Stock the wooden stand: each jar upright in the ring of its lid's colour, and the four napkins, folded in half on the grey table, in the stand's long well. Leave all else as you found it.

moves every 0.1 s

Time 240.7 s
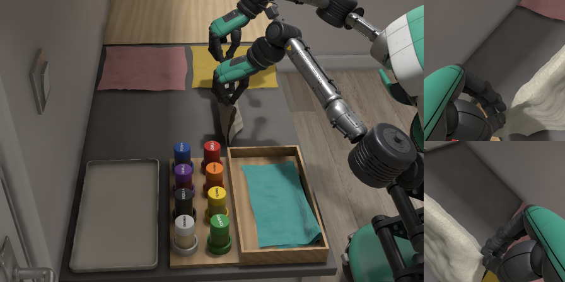C539 R511687563496600499403496475000t516540624i523549625m507548625r489543556l478542551e595675621 L515686516496600501598504481000t516459623i523446626m507449624r490457556l478458551e582665440

hold
hold
hold
hold
hold
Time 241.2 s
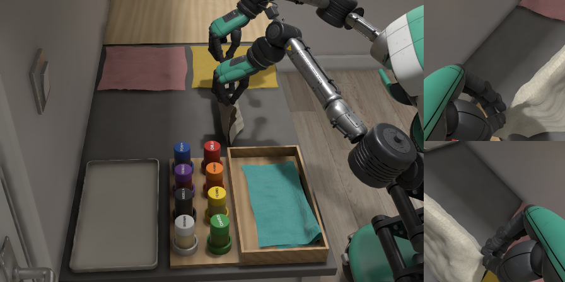C539 R511687563496600499403496475000t516540624i523549625m507548625r489543556l478542551e595675621 L515686516496600501598504481000t516459623i523446626m507449624r490457556l478458551e582665440

hold
hold
R497499500 L497500499
R494498500 L494499499
R491498500 L491499499
R489498501 L489499499
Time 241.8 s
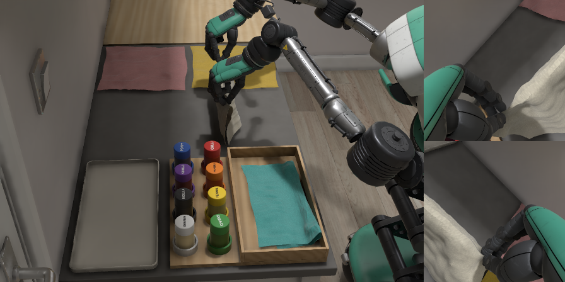C539 R509687563496600499403496475000t516540624i523549625m507548625r489543556l478542551e594675619 L512685516496600501598504481000t516459623i523446626m507449624r490457556l478458551e582665442

R488498500 L488499498
R487497500 L487499498
R487497500e494495494 L487498498
R488498500 L488498498e499498507
R490498500 L490498499e500497506
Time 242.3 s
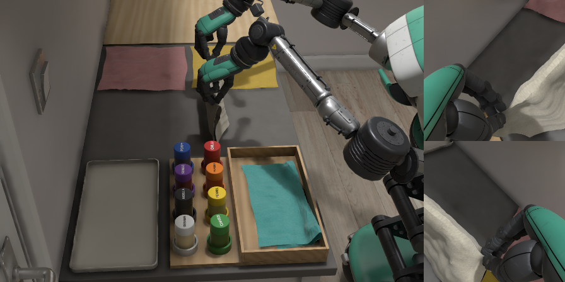C539 R502686562496600499403496475000t516540624i523549625m507548625r489543556l478542551e590673615 L505684516496600501598504480000t516459623i523446626m507449624r490457556l478458551e581665446

R492498501 L492498499
L496499499
hold
hold
L500500499
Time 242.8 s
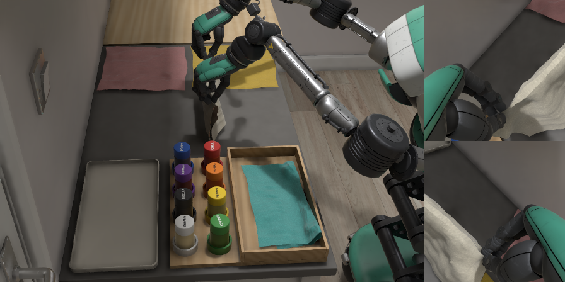C539 R500685562496600499403496475000t516540624i523549625m507548625r489543556l478542551e589673614 L504684516496600501598504481000t516459623i523446626m507449624r490457556l478458551e581665447

hold
R500500501
hold
hold
hold
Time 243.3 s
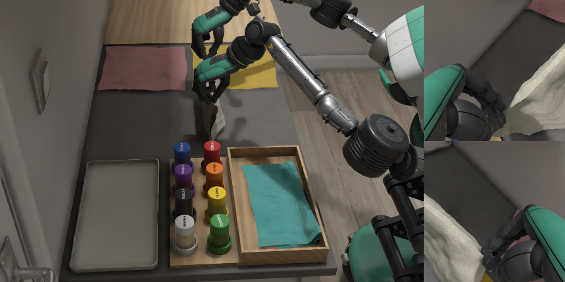C539 R500685562496600499403496475000t516540624i523549625m507548625r489543556l478542551e589673614 L504684516496600501598504481000t516459623i523446626m507449624r490457556l478458551e581665447

hold
hold
hold
R501502501 L501502499
R502504501 L502503499
R503505501 L503504499
